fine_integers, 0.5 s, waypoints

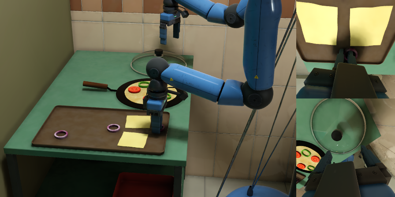R 640 -215 138, 0 0 -100, 0 -100 0, 94. L 350 298 17, 0 0 -100, 36 -93 0, 16. Base. Camera -372 1337 786, 52 -72 -46, -81 -59 0
63982,-21538,13805,31413,-5,-4,9400,34961,29769,1709,30883,5744,-1,1587,0,0,0

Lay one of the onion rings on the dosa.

63988,-21537,13804,31414,-4,1,9400,35061,29652,2896,30884,5741,14,710,2,-1,-1
